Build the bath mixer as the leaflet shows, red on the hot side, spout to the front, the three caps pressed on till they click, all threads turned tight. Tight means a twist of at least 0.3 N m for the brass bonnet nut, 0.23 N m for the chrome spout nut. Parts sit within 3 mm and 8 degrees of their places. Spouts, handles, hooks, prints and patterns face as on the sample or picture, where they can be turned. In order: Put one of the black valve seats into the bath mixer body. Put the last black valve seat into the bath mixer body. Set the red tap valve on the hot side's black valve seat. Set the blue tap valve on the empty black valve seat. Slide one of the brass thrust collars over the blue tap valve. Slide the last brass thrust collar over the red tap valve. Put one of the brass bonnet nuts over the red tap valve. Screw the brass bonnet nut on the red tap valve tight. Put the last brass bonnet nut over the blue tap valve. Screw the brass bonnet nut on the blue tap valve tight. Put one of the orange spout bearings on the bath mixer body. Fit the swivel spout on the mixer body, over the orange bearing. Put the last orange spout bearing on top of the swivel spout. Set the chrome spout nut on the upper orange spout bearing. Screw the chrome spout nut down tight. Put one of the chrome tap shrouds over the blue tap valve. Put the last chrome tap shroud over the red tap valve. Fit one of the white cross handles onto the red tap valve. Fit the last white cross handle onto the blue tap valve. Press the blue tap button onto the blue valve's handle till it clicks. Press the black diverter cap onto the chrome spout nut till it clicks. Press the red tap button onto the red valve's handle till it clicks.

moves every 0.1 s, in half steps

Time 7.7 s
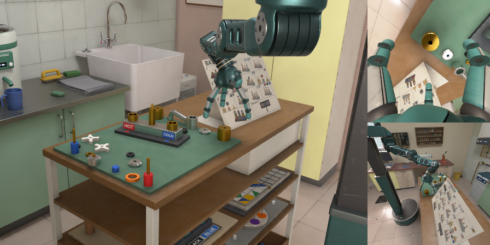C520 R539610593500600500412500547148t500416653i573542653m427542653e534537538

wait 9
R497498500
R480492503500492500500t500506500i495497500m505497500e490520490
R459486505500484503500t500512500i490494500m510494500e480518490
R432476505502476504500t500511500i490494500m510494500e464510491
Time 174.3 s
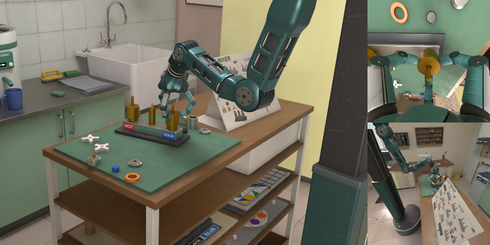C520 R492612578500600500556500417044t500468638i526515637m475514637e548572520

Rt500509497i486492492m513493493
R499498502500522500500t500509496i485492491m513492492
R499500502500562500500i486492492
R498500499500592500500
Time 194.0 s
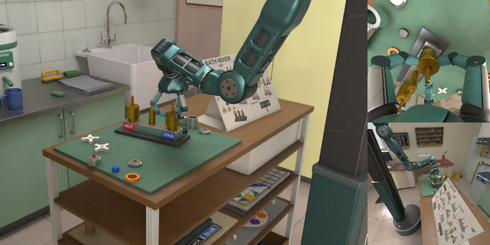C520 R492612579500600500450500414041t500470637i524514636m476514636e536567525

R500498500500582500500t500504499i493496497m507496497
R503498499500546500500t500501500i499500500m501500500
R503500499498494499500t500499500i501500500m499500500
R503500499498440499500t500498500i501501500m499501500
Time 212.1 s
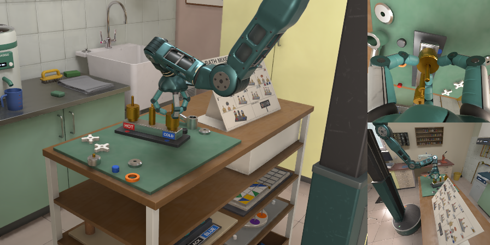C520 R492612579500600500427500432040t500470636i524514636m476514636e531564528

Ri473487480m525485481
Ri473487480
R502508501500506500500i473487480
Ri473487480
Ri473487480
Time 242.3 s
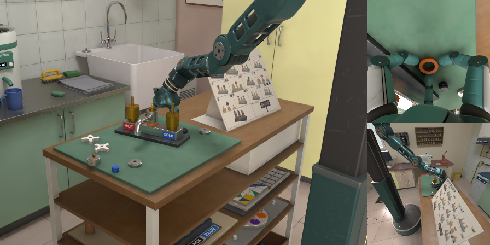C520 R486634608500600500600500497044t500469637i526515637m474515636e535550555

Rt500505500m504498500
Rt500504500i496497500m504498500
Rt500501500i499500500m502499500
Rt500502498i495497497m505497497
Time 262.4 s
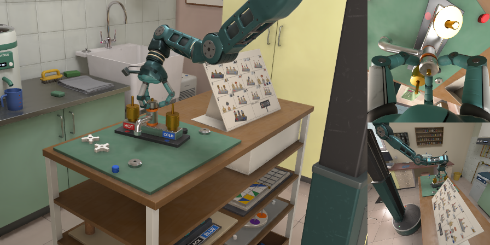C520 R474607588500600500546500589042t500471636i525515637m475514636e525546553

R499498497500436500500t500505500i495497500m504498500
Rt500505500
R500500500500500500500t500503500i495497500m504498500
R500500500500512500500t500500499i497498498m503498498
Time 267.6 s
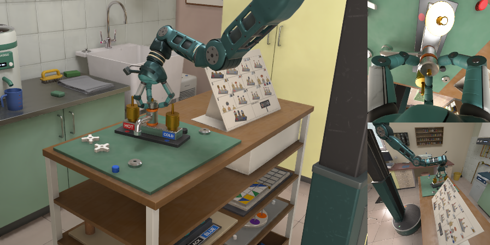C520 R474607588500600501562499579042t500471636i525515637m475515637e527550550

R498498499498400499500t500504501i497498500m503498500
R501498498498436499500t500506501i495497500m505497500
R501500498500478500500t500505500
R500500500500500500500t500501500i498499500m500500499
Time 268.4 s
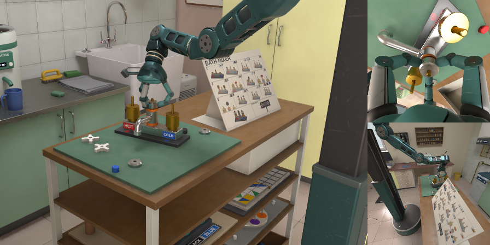C520 R474607588501600500548500588033t500476635i521512636m478513636e525546552

R503498499501606503500i491495495m509495495
R501498498501606503500t500506497i489494494m511494495
R501498498500606500500t500508496i488493493m512493494
R501498498500606500500i488493492m512493493
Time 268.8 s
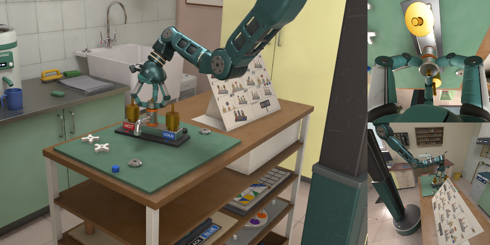C520 R474607588500600500595500530033t500476636i521512636m478512636e533558543

R501498498500606500500
R501498498500606500500
R501498498502598501500t500506497i490494495m509495495
R501498498502566501500t500502499i497498498m503498498
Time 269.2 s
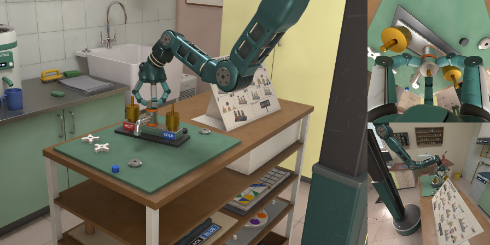C520 R474607588500600499590500457033t500476636i521512636m478512636e535564534

R501498498502524501500t500499500i501500500m499500500
R501500498501466498500t500499500
R501500498501418498500t500498500i501501500m499501500
R502500501501396498500t500498500i501501500m498501500
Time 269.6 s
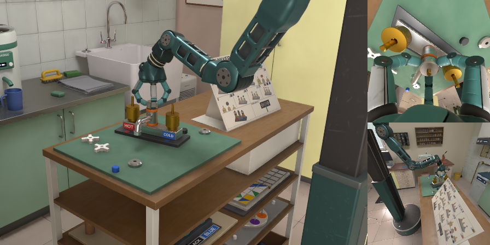C520 R474607588500600500593500463036t500474636i523513637m478513636e535563535

R500500500500392500500t500497499i502501499m497502500
R499500502500390500500i502501499m498501500
R499500502500390500500
R499500502500392500500
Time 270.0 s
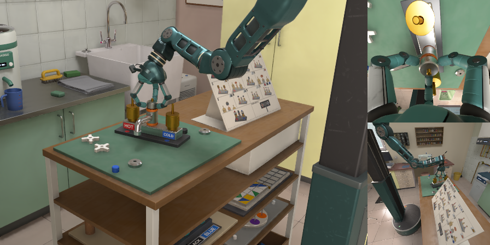C520 R474607588500600501587499549042t500471636i525515636m475514636e531556545

R499500502500392500500t500504501i498499500m502499500
R499498502498392499500t500506501i496498500m504498500
R498498499498398499500
R499498497500434500500t500499500i496498500m504498500
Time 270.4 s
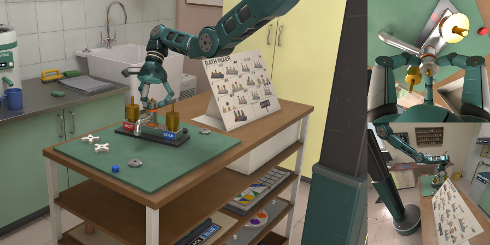C520 R474607588500600500528500596035t500475637i523513636m477513636e522542555

R501500498500476500500i500500501m501500500
Rt500502498i495497498m506497497
Rt500507496i490494494m510494494
R500500500500508500500t500510495i487492491m513492491
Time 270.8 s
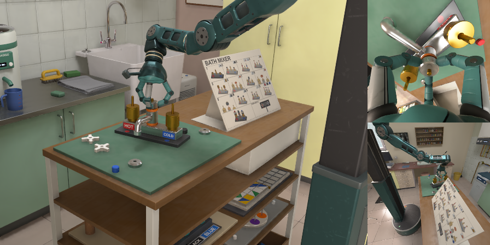C520 R474607588500600500518500598033t500475636i522513636m479512636e520539555

R498500499500546500500t500505498i491495495m508495495
R500500500500586500500
R500500500500606500500t500505497m509495494
R500500500500608500500t500506497i490494495m510494494
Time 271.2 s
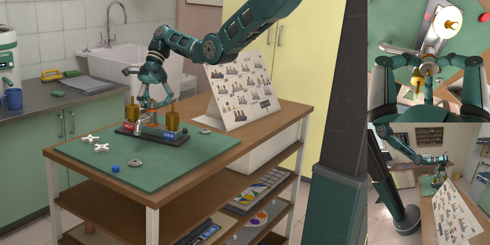C520 R474607588501600500564500577033t500476636i522513636m479512636e527550550

R500500500502608501500t500507496i489494493m512493493
R500500500502606501500t500508496i488493493
R501498498499604502500m512493492
R501498498499606502500
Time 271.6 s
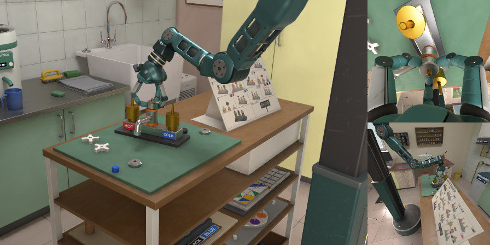C520 R474607588500600500599500511032t500476636i522513636m479512636e534560540

R501500498500606500500
R501498498502600501500t500506497i491495495m509495495
R501498498502566501500t500502499i497498498m503498498
R501500498500522500500t500499500i501500500m499500500
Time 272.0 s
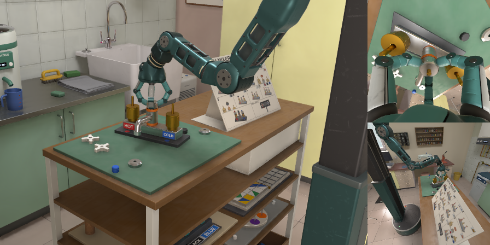C520 R474607588500600501585501448033t500476636i522513636m479512636e535564533

R501500498498464499500t500499500
R503500499498418499500t500498500i501501500m498501500
R502502501500396500500t500498500i502501500m498501500
R500500500500392500500t500497500i502501500m497502500
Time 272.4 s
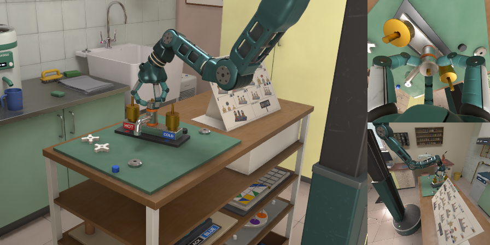C520 R474607588500600500600500491038t500473636i524514636m477513636e535562538

R500500500500390500500m498501500
R499500502500390500500
R499500502500390500500
R497498501500392500500
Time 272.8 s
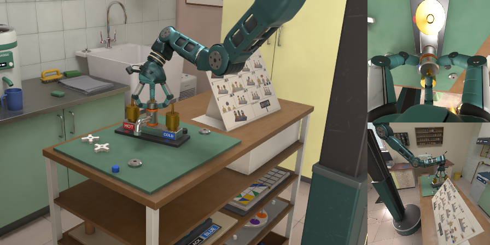C520 R474607588500600501576499565042t500471636i525515636m475514636e529553548

R497498501500392500500m499500500
R498500499500398500500t500504500i498499500m502499500
R501500498498436499500t500506500i496497500m504498500
hold
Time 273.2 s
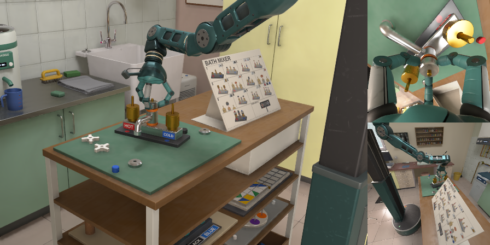C520 R474607588500600500520500598037t500474636i524514636m476514636e521540555

R500500500500500500500t500503500i496497500m500500501
R500500500500512500500t500499499i497498498m503498498
R500500500500546500500t500503497i493496495m508495495
R501500503500584500500t500507495i489493492m512493492
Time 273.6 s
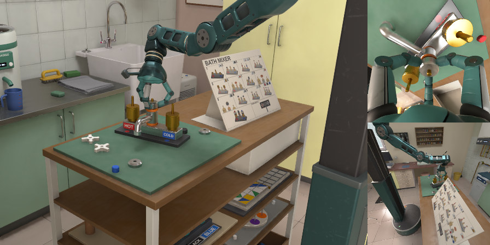C520 R474607588500600500532500595035t500475636i522513636m477513636e522542554

R502500501500602500500t500505497i492495495m509495495
R501498498502606501500t500506498i491495495m510494495
R501498498502606501500t500507497i490494494m511494494
R501498498499606502500i488493493m512493493
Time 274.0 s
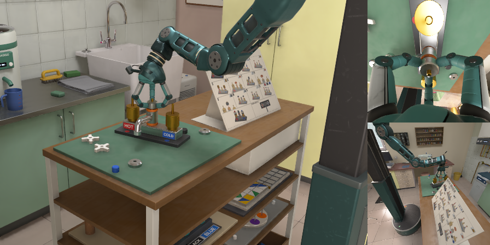C520 R474607588501600500588499548033t500476635i521512636m478513636e531556545

R501498498499606502500t500507496
R501498498500606500500
R501498498500606500500
R501498498502598501500t500506497i491495495m509495495
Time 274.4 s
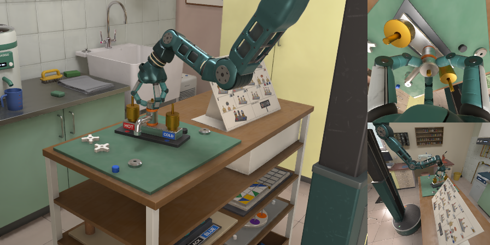C520 R474607588500600499596500473033t500476635i521512636m478512636e535563536

R501498498502566501500t500502499i497498498m503498498
R501498498503524499500t500499500i501500500m499500500
R501498498501466498500
R501500498501418498500t500498500i501501500m499501500
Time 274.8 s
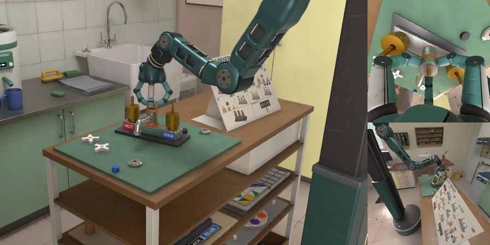C520 R474607588500600500589500455036t500474636i523513636m477513636e535564534

R502500501501396498500t500498500i501501500m498501500
R500500500500392500500t500497500i502501500m498501500
R500500500500390500500t500498499i502501499
R499500502500390500500t500499500m499501500
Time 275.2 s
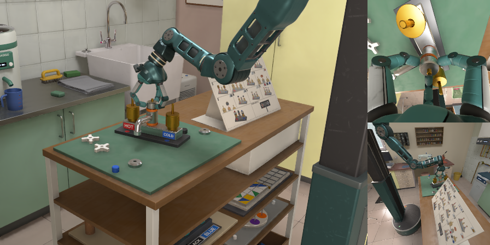C520 R474607587500600501595500530040t500471636i525514636m476514636e533559542

R499500502500390500500i501500500
R499500502498392499500t500503501i498499501m502499500
R499500502498392499500t500505501i496498501m504498500
R498498499500398500500
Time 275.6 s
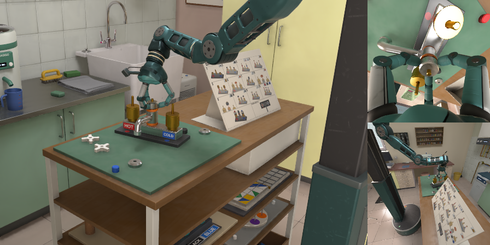C520 R474607588500600500545500589037t500474636i524514637m477513636e525546553

R499498497500434500500t500499500i496497500m504498500
Rt500499500i499499500m501500500
Rt500503498i494497497m506497497
Rt500507496i489494493m510494494
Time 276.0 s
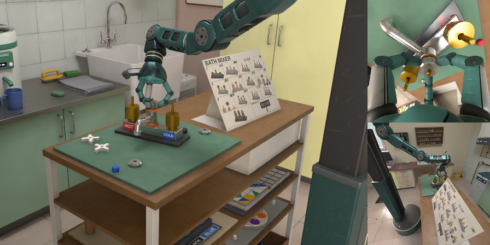C520 R474607588500600500518500598035t500474636i523513637m478513637e520539555

R500500500500508500500t500508496i488493492m511493493
R500500500500546500500t500505497i490494494m509495495
R500500500500586500500i491495495
R500498500500606500500m509495495
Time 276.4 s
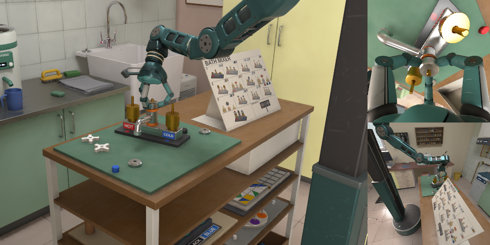C520 R474607588500600500547500588033t500476635i522512636m479512636e525546552

R500498500500608500500t500506497i490494494m510494494
R500498500501606503500i488493493m511494493
R500498500501606503500t500507496i487493492m512493492
R501498498500606500500
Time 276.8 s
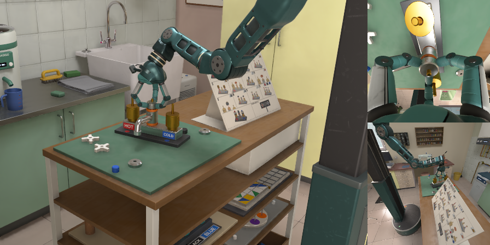C520 R474607588500600500595500530032t500476635i521512636m479512636e533558542

R501498498500606500500
R501498498500606500500
R501498498502600501500t500506497i490495494m509495494
R501498498502566501500t500502499i497498498m503498498
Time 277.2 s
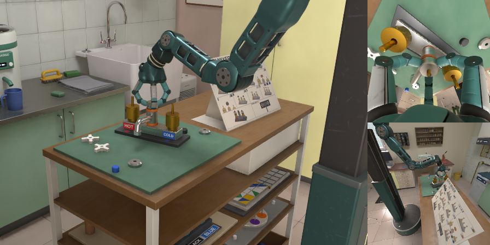C520 R474607588500600500590500457032t500476635i521512636m479512636e535564534

R501498498500522500500t500499500i501500500m499500500
R501500498498464499500t500498500
R503500499500418500500t500498500i501501500m498501500
R502500501500396500500t500498500i501501500m498501500
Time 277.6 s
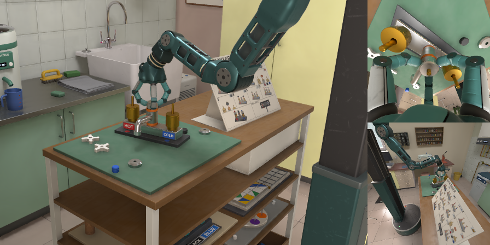C520 R474607588500600500596500472037t500473636i523513637m478513636e535563535

R500500500500392500500t500498500i502501500m497502500
R497500501500390500500m498501500
R497500501500390500500
R499500502500392500500
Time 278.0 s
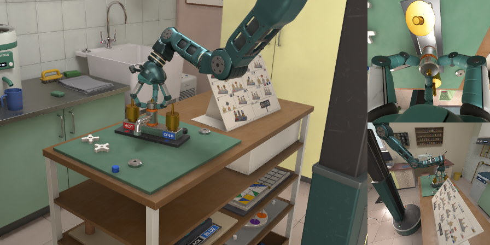C520 R474607588500600501587499549041t500471636i525514637m475514636e531556545

R500500500498392499500
R500500500498392499500t500499500m499500500
R500498500500398500500t500503500i497498499m502499500
R498498499500436500500t500506500i495497499m504498500
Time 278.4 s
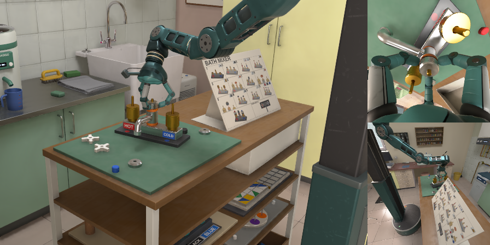C520 R474607588500600500529500596041t500471636i525514637m475514636e522542554

hold
R500500500500500500500i496498500m501499500
R502500501500512500500t500500499i497498498m503498498
R502502501500546500500t500503497i492496495m508495495
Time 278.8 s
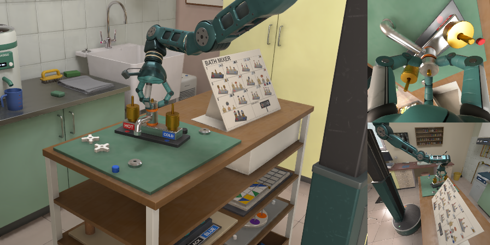C520 R474607588500600500522500598035t500475636i522513637m477513637e521540555

R502502501500582500500t500506496i489494493m512493493
R502500501500602500500t500507496i488493493m512493493
R501498498500606500500t500508496
R501498498499606502500
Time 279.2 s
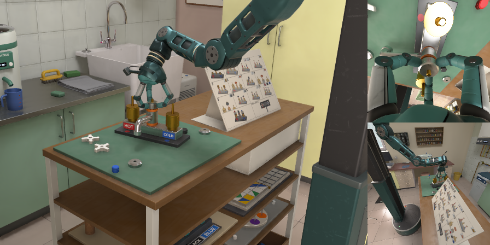C520 R474607588501600500577499563033t500476635i521512636m478513636e529553548

R501498498501606503500i488493493
R501498498502606501500
R501498498500606500500
R501498498500606500500
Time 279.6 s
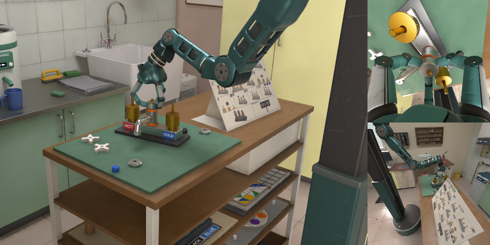C520 R474607588500600499600500492033t500476635i521512636m478512636e535562538

R501498498502600501500t500506497i491495495m509495495
R501498498502566501500t500502499i497498498m503498498
R501498498502524501500t500499500i501500500m499500500
R501500498501466498500t500499500
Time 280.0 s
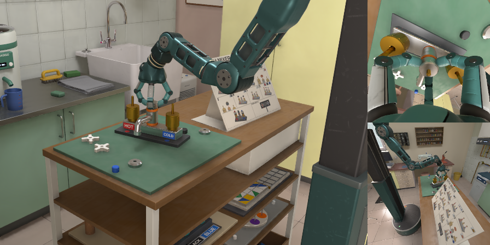C520 R474607588499600500585500447034t500475636i522513636m478513636e535564533

R501500498501418498500t500498500i501501500m499501500
R500500500500394500500t500498500i502501500m498501500
R500500500500390500500t500497500
R499500502500390500500i502501500
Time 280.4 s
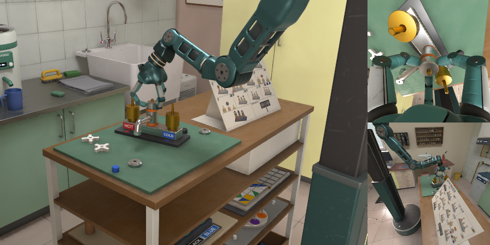C520 R474607587501600500599499511039t500472636i524514636m476514636e534560540

R499500502500390500500t500499500m499501500
R499500502500392500500
R499498502500392500500t500504501i497498500m502499501
R497498501500392500500t500506501i496497500m504498501
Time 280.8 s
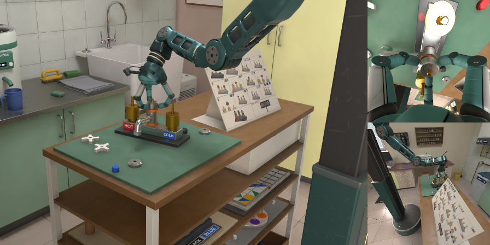C520 R474608588500600501562499578040t500472636i525514637m475514636e527550550

R498498499498398499500t500505500m504498500
R499500497498434499500t500499500i496497500m505497500
Rt500500498i497498498m503498498
R500500500500496500500t500504497i492495495m508495495
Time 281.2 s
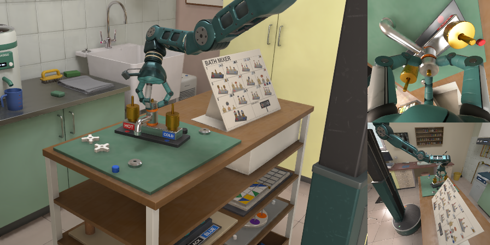C520 R474607588500600500518500598035t500474637i522513637m478513637e520539556

Rt500509495i488493492m513493491
Rt500508496m512493492
R500498500500508500500i487493492m513493492
R500498500502546501500
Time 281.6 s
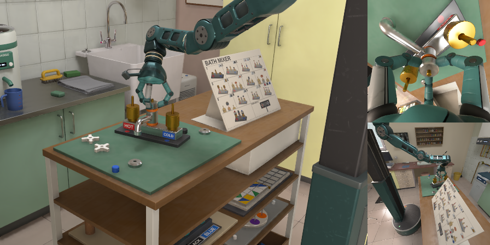C520 R474608588500600500520500598032t500476635i521512636m479512636e520539556

R500498500502588501500
R500498500500606500500
R500498500499608502500
R501498498499606502500
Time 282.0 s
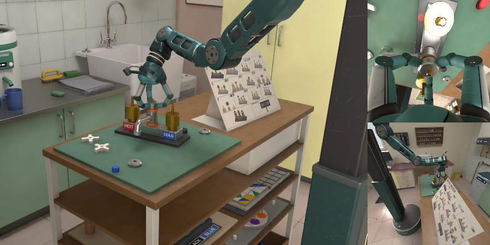C520 R474608588500600500577500563032t500476635i521512636m479512636e529553548

R501498498500606500500
R501498498500606500500
R501498498502606501500
R501498498502606501500
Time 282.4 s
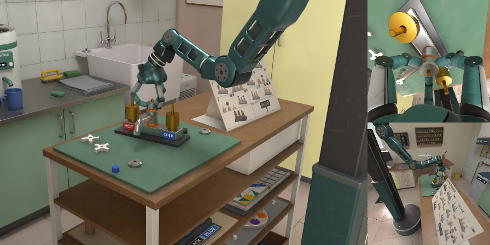C520 R474608588500600500600500492032t500476636i521512636m479512636e535562538

R501498498500598500500t500506497i490495494m510495494
R501498498500566500500t500502499i496498498m504498498
R501498498500524500500t500499500i501500500m499500500
R501500498501466498500t500498500
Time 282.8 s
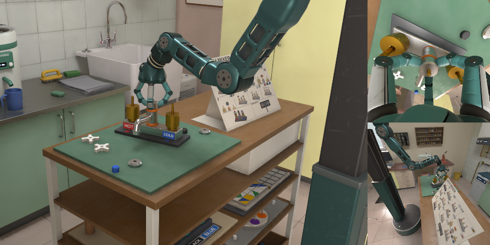C520 R474608588499600500585500447034t500475636i522513637m478513637e535564533

R501500498501418498500t500498500i501501500m498501500
R503500499500396500500t500498500i501501500m498501500
R500500500498390499500t500497500i502501500m497502500
R499502502500390500500i502501499
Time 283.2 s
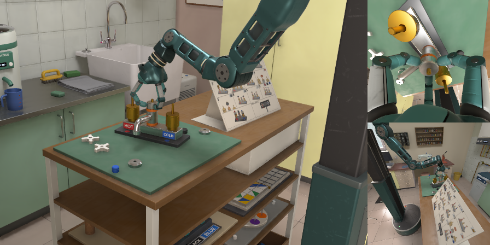C520 R474608587500600500599500511039t500472636i524514637m476514637e534560540

R499500502500390500500
R499500502500392500500
R499498502500392500500
R499500502498392499500
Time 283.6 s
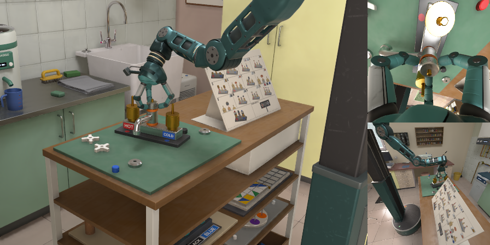C520 R474608588500600501562499578043t500470636i526515636m475515637e527550550

R498498499498398499500t500504501i498499501m503498500
R499498497500436500500t500506501i496498501m505497500
R501500498500478500500
R502502501500500500500t500504500i495497500m500500499
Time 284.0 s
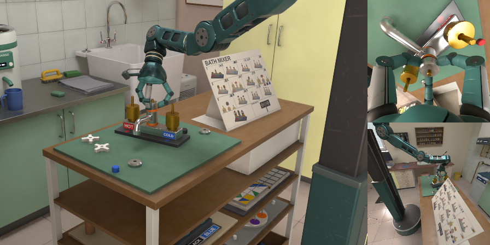C520 R474607588500600500519500598035t500475637i523513637m477513637e521540555

R500500500500512500500t500499499i499499499m501499499
R500500500500546500500t500502497i494497496m507496496
R499502502500582500500t500505495i490495493m511494494
R502500501500602500500i491495495
